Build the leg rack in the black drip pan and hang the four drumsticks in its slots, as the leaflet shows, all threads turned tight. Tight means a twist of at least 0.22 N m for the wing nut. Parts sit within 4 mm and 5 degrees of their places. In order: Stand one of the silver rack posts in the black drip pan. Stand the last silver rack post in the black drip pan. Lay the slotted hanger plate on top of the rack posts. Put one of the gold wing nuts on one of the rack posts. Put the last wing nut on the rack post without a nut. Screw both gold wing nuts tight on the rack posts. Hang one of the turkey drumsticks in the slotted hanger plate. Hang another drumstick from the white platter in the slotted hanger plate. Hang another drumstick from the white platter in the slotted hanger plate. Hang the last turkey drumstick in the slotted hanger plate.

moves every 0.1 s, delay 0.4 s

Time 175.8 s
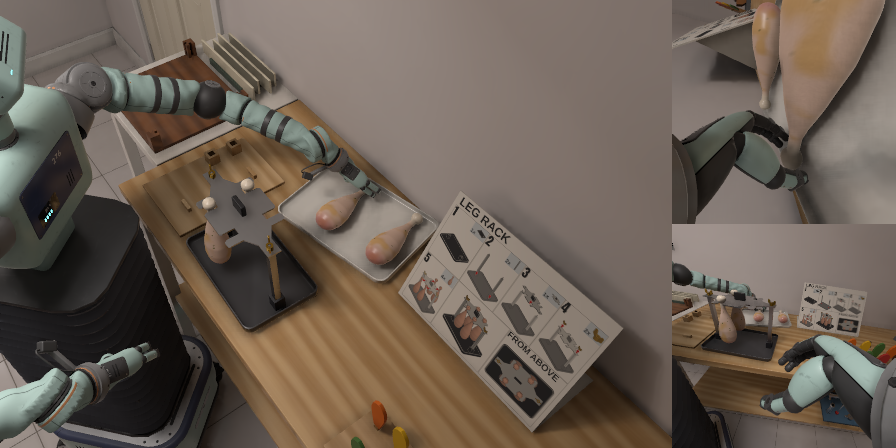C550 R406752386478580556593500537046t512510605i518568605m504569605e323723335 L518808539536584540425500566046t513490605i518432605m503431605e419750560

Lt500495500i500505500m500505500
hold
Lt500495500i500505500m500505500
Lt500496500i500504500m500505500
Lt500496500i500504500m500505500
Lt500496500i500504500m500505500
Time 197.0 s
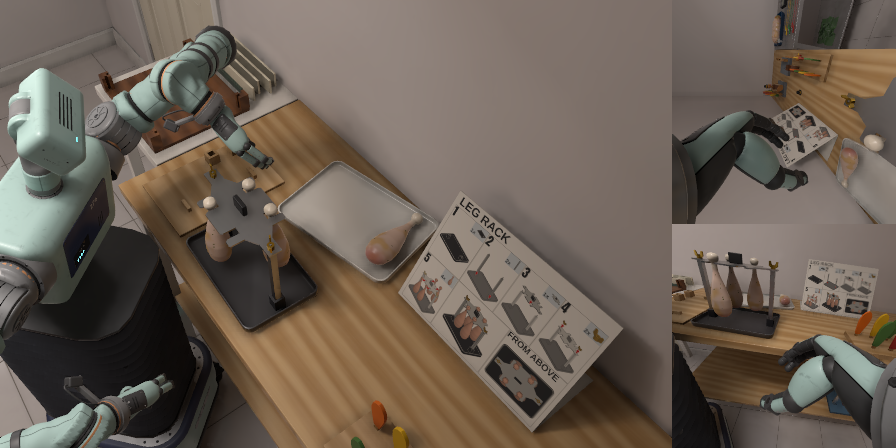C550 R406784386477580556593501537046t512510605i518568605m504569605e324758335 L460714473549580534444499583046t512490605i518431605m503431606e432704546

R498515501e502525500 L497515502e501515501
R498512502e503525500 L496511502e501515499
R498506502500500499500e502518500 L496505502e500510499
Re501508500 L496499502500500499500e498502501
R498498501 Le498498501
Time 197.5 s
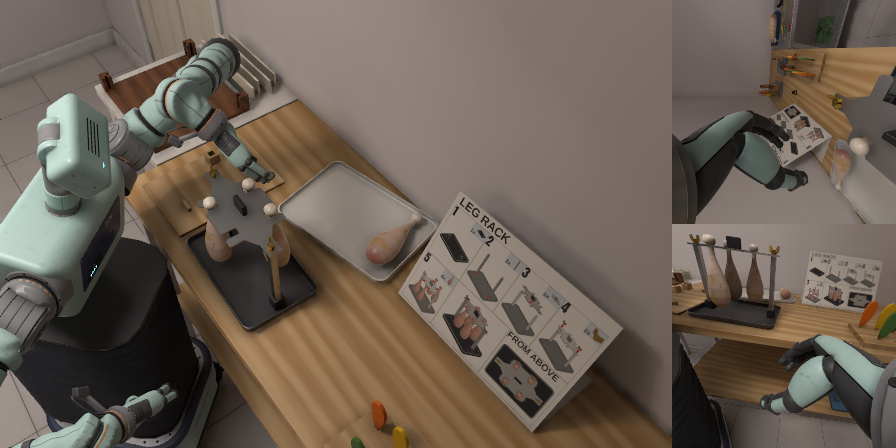C550 R406795386477580556593501537046t512510605i518568605m504569605e324772336 L460725473549580534444499583046t512490605i518431605m503431606e432712547

hold
hold
hold
L508493498
L515483495
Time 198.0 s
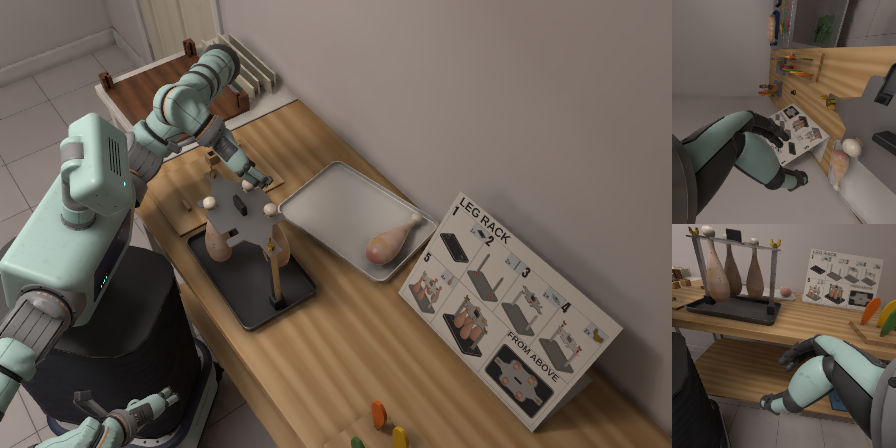C550 R405796386478580556593500537046t512510605i518568605m504569605e324778336 L458726473550580534444500583046t512490605i518431605m503431606e431714547

L525472491499498501500
L535463487499497501500
L540460486500497500500
L540463487499497499500
L538473492499498499500
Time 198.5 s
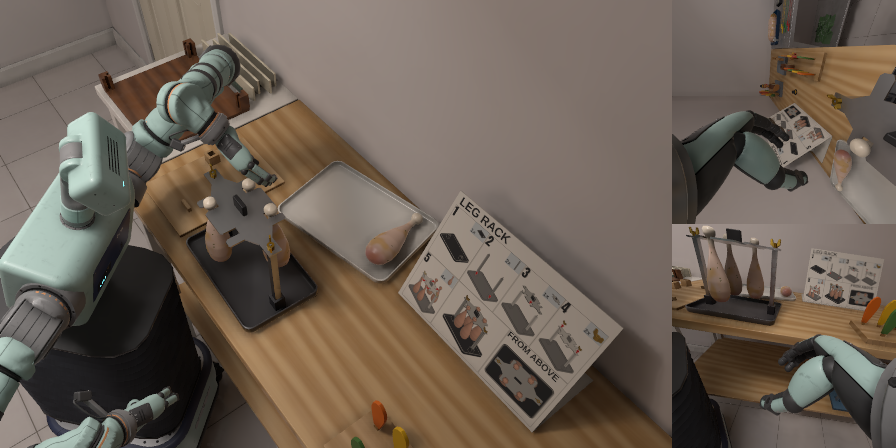C550 R406797386478580556593500537046t512510605i518568605m504569605e324777336 L463721471549580534444499583046t512490605i518431605m503431606e433713542

L536486499499498499500
L534502506499497499500
L532515511500497499500
L530530517500497499500
L528541521499497500500
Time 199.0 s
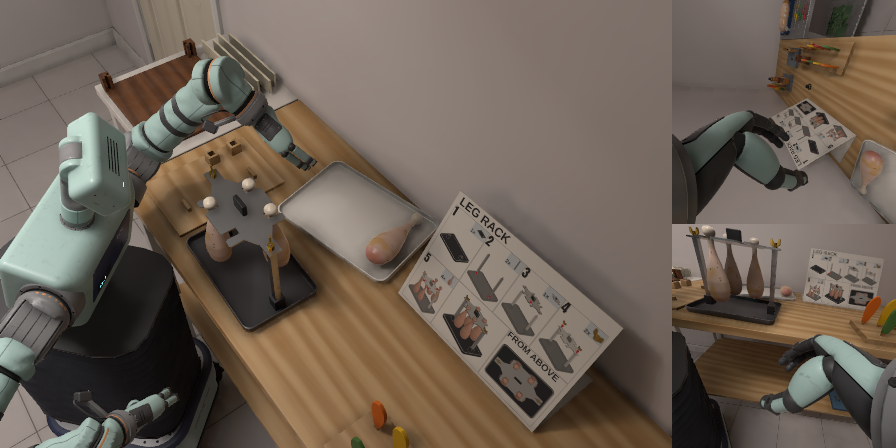C550 R406797386478580556593500537046t512510605i518568605m504569605e324777336 L485703464545582535440499580046t512490605i518431605m503431606e435711522

L526546524
L526549524499498500500
L526550524499497501500
L526549524499497501500
L526549524499497501500
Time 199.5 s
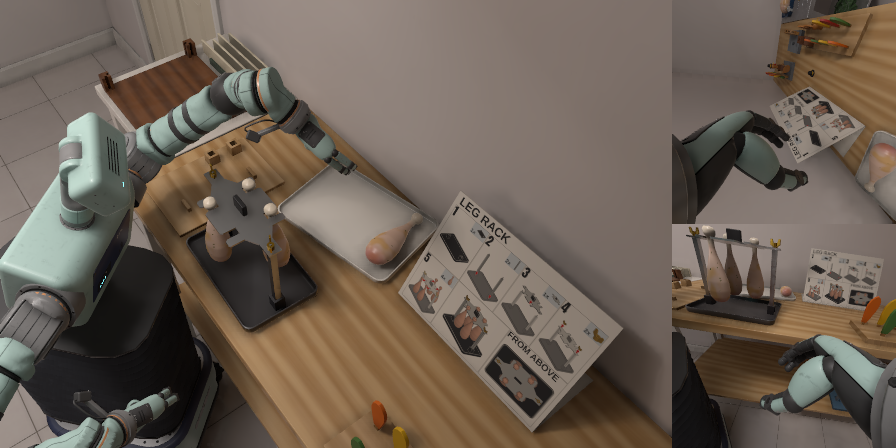C550 R406797386478580556593500536046t512510605i518568605m504569605e324778336 L503721473543582537435500576046t512490605i518431605m503431606e443722531

L525549524499497501500
L525549524500497501500
L526549524500497500500
L526549524499498500500
L526549524499498501500
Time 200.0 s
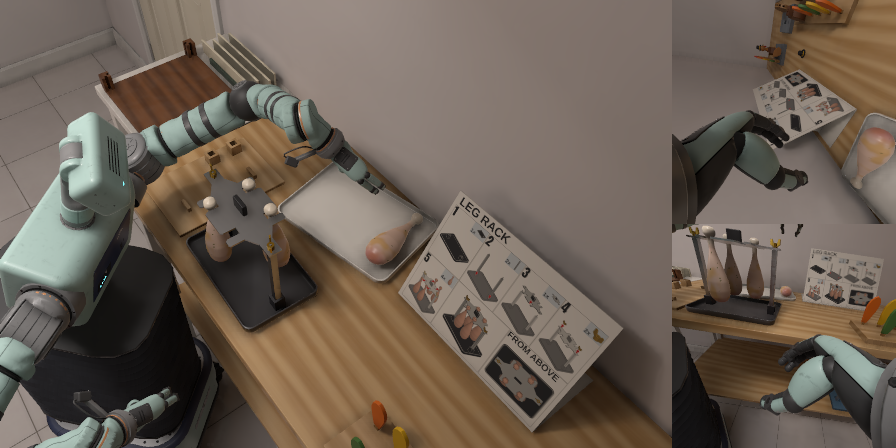C550 R406797386478580556593500536046t512510605i518568605m504569605e324778336 L517746484540583538431500573046t512490605i518431605m503431606e447739543

R499498501 L526548523499497501500e503523502
L525549523499497500500
L525548523499497500500
L524545522
L518534517500498500500
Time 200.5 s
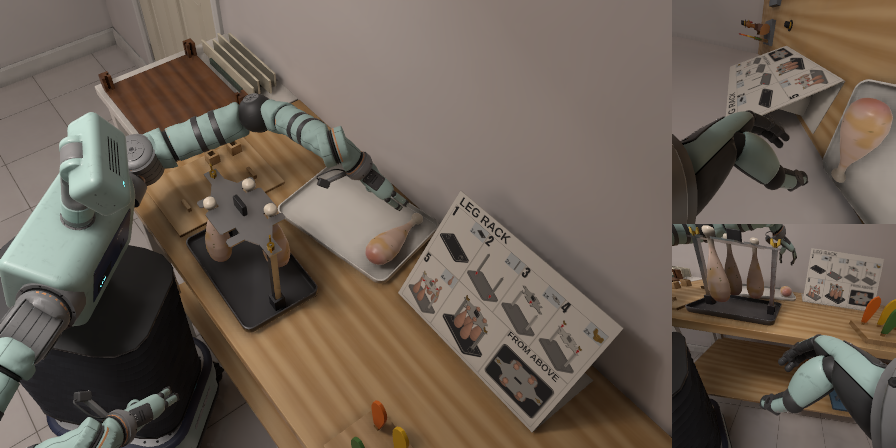C550 R406797386478580556593500536046t512510605i518568605m504569605e324778336 L532774497537584539428499569046t512490605i518431605m503431606e449753548

L511522511
L504510505
hold
hold
hold
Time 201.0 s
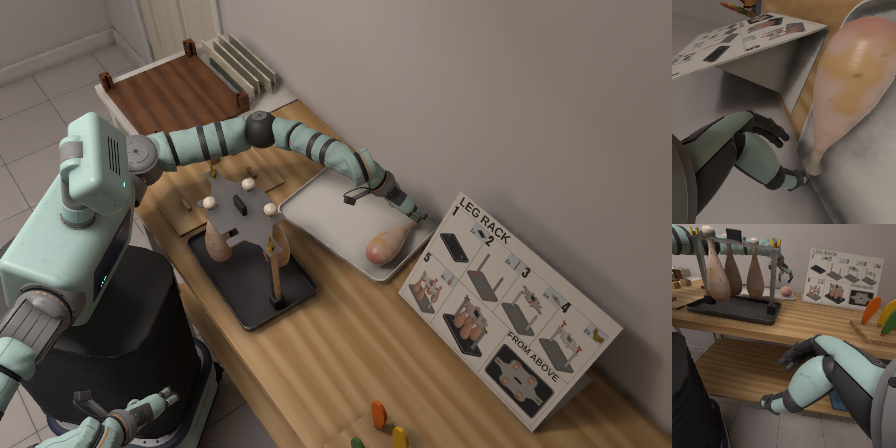C550 R406797386478580556593500537046t512510605i518568605m504569605e324778336 L545799508534585540425499566046t512490605i518431605m503431606e451764545

hold
hold
L499498500
hold
L499498500
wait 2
L499502502
L500505504499500500500
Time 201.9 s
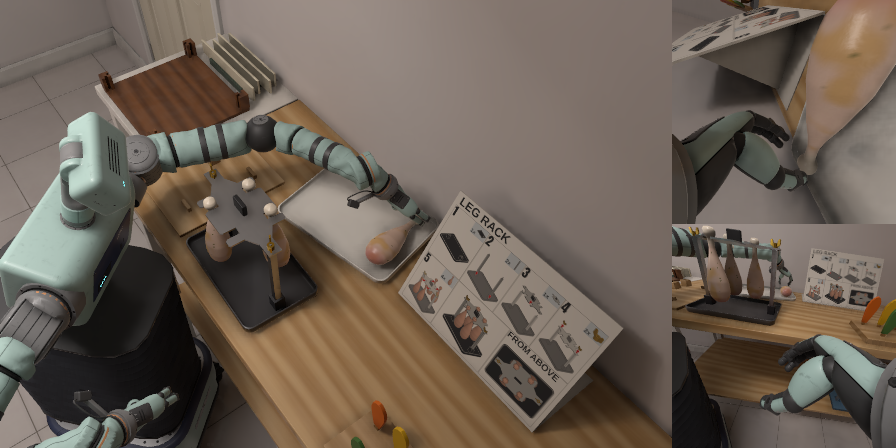C550 R406797386478580556593500537046t512510605i518568605m504569605e324778336 L546800508534585540425499566046t512490605i518431605m503431606e451764545

L501509506
L502512508
L503513508500500499500
L504511507
L503508505
L501505504
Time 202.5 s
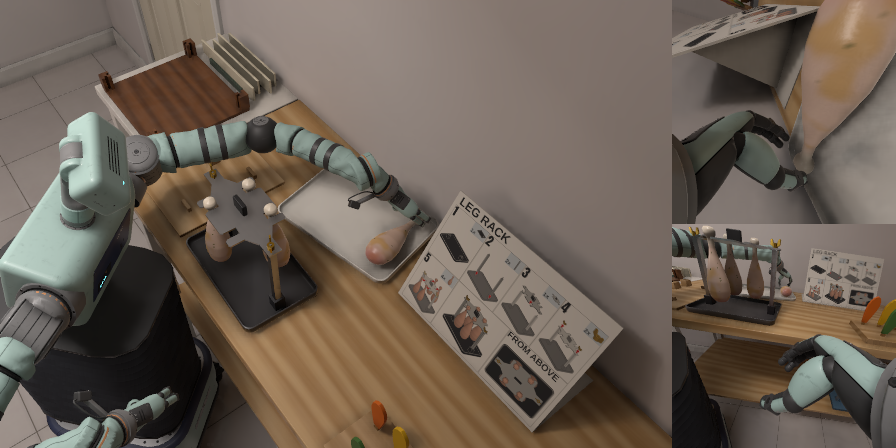C550 R406797386478580556593500537046t512510605i518568605m504569605e324778336 L546803510534585540425500566046t512490605i518431605m503431606e451766546

hold
hold
Lt500496500i500503500m500503500
Lt500493500i500505500m500505500
Li500505500m500506500
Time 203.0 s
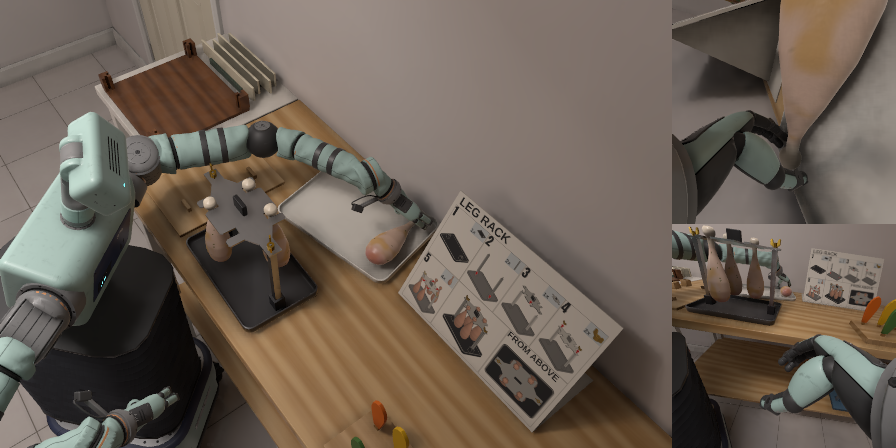C550 R406797386478580556593500537046t512510605i518568605m504569605e324778336 L548809512535585540425500566046t512490605i518431605m503431606e451769545

Lt500495500i500505500m500506500
Lt500496500i500505500m500506500
Lt500496500i500505500m500506500
Lt500496500i500505500m500506500
Lt500501500i500505500m500501500
Lt500501500i500505500m500500499
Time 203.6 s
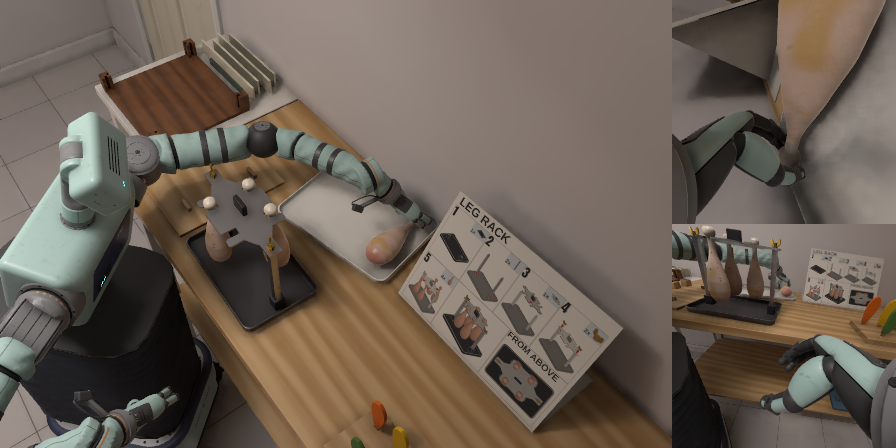C550 R406797386478580556593500537046t512510605i518568605m504569605e324778336 L548809513535585540425500566033t512483605i518437605m503438606e451769545

Li500505500
Lt500498500i500501500m500502500
Lt501492498i500502499m500503499
Lt501489498i499503499m500504499
Li499504499
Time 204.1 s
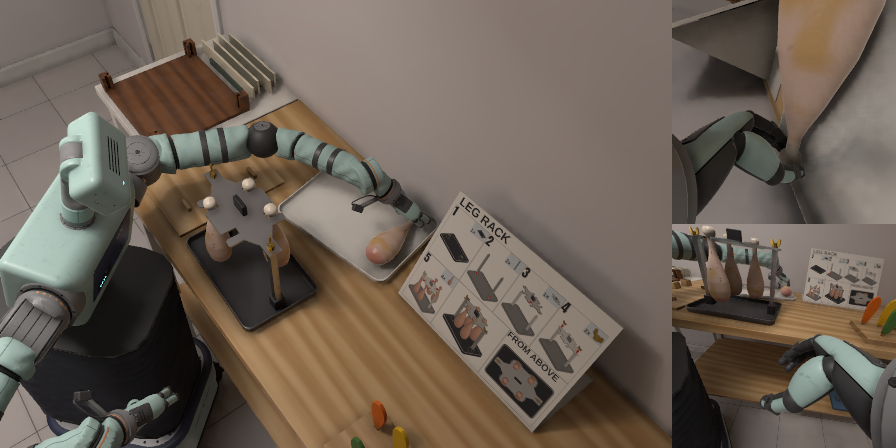C550 R406797386478580556593500537046t512510605i518568605m504569605e324778336 L548808513535585540425500566028t512483605i518444605m503441606e451769545

Lt501490498i499505499m500504499
Lt501489498i500506498m500505499
Lt501488498i500506498
Lt501487497i500507498m500505498
hold
L498499501t502486496m501506498
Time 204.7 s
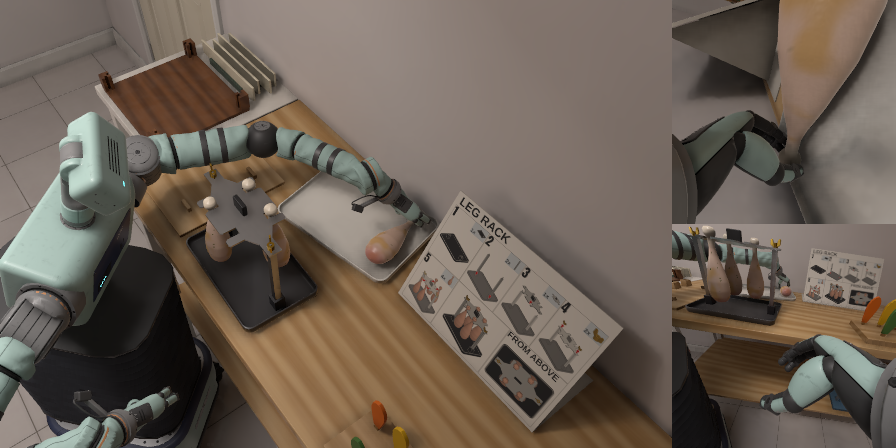C550 R406797386478580556593500537046t512510605i518568605m504569605e324778336 L548808513535585540425500566024t512481604i517446605m503443605e451769545

L495499503500495500500t502486497
L490498506500490500500
L485498509500484500500i499507498
L480499511500479500500t502486496e498494506
L478498511500477500500t502484496i499508498m500507498
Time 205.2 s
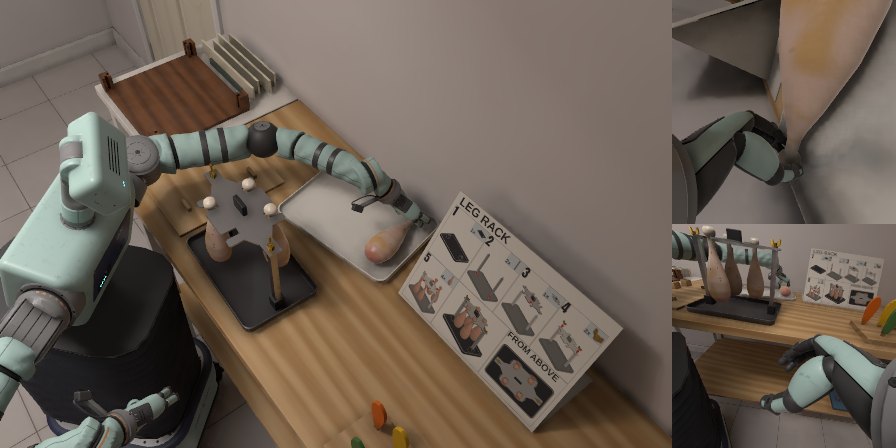C550 R406797386478580556593500537046t512510605i518568605m504569605e324778336 L548809513535585540424500565023t512480604i518447605m503443605e451769546

L477498510500477501500i500509497
L476499508500477501500
L476499505500476501500
L476499503500476501500
L476498501501477501500
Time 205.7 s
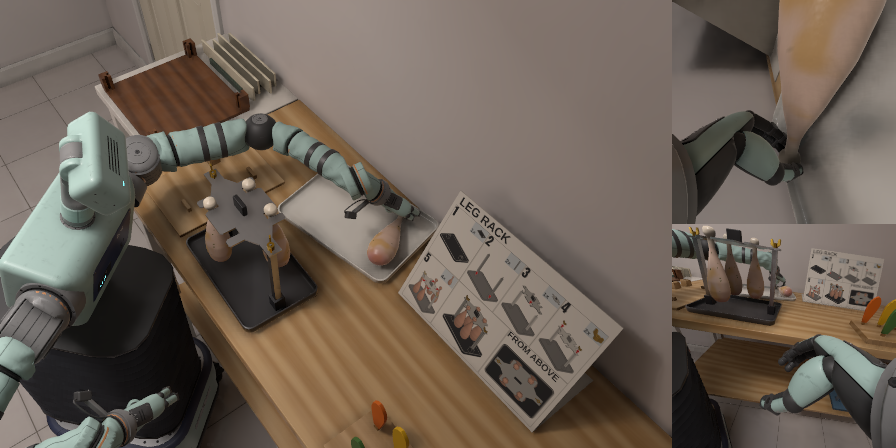C550 R406797386478580556593500537046t512510605i518568605m504569605e324777336 L538808518519585549406501535022t513480604i517446605m504443605e449766550

L480498500501482501500
L486499500500488500500t500488497i499506498m500505498
L492499500500493500500t500496499i500502499m500502499
Lt500501500i500499500m500499500
Lt500501500i500499500m500499500
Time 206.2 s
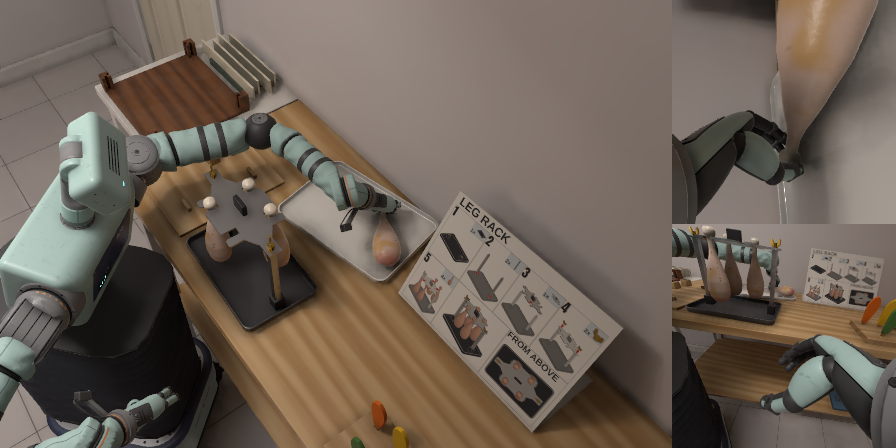C550 R406797386478580556593500537046t512510605i518568605m504569605e324777336 L525808520497585553400500493022t513480604i518447605m503444605e450766548

Lt500502500i500498500m500498500
Lt500502500i500498500m500497500
Lt500505500i500493500m500494500
Lt500509500i500488501m500490500
Lt500507500
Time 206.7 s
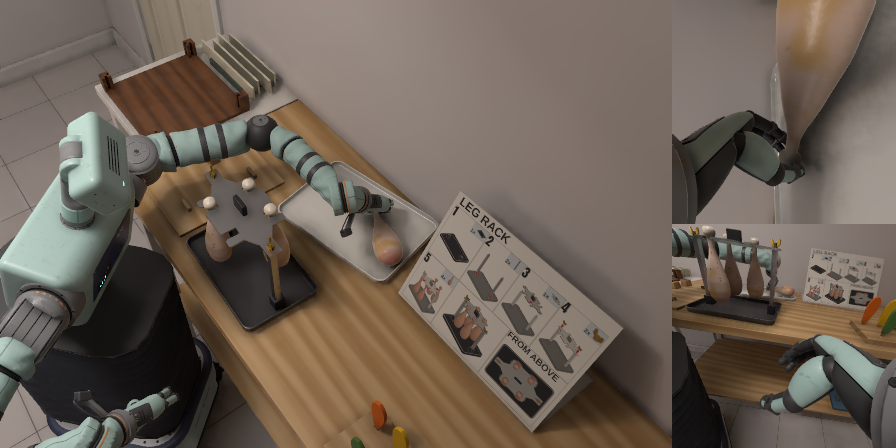C550 R406797386478580556593500537046t512510605i518568605m504569605e324777336 L523809520492585552401500484027t513482605i518445605m503441605e450765547

Lt500504500i500493500
hold
hold
L499498501499500500500i499499500
L498497503495500499500
L498496505490500498500
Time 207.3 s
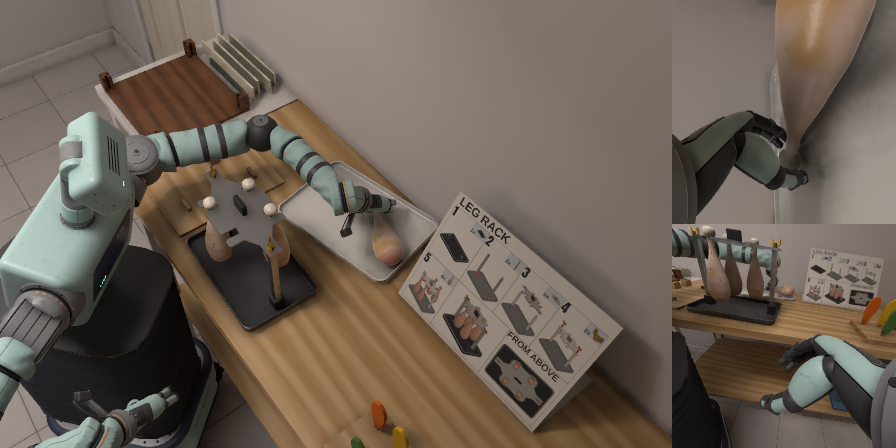C550 R406797386478580556593500537046t512510605i518568605m504569605e324777336 L523809520492585552401500484046t513490605i518432605m503431605e450766547

L498495508483500497500
L498493509477500497500
L497492510474500496500
L497493510474500496500e482497529
L498493510475500496500
